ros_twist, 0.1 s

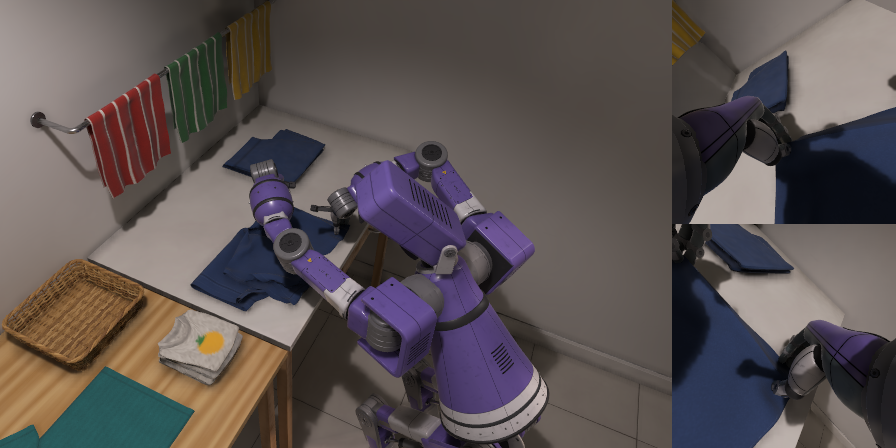R 550 -83 836, 1 0 -100, 66 -75 0, 31, tips 15 24 124, 21 69 125, 4 70 125, -13 70 122. L 734 21 873, -1 0 -100, -69 73 1, 0, tips 15 -45 122, 21 -58 125, 4 -56 124, -13 -54 122. Base. Camera -331 805 2032, 51 -51 -69, -67 -74 5

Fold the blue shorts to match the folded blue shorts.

right_twist: {linear: {x: 0.000, y: 0.000, z: 0.000}, angular: {x: 0.00, y: 0.00, z: 0.00}}
right_gripper: {position: 0.024}
right_thumb: {thumb_x: 0.007, thumb_y: 0.083, thumb_z: -0.013}
right_index: {index_x: -0.002, index_y: -0.036, index_z: -0.009}
right_middle: {middle_x: 0.000, middle_y: 0.000, middle_z: 0.000}
right_ring: {ring_x: 0.000, ring_y: -0.019, ring_z: 0.000}
left_twist: {linear: {x: 0.000, y: 0.000, z: 0.000}, angular: {x: 0.00, y: 0.00, z: 0.00}}
left_gripper: {position: 0.000}
left_thumb: {thumb_x: 0.000, thumb_y: 0.000, thumb_z: 0.000}
left_index: {index_x: 0.000, index_y: 0.000, index_z: 0.000}
left_middle: {middle_x: 0.000, middle_y: 0.000, middle_z: 0.000}
left_ring: {ring_x: 0.000, ring_y: 0.000, ring_z: 0.000}
cmd_vel: {linear: {x: 0.000, y: 0.000}, angular: {z: 0.00}}
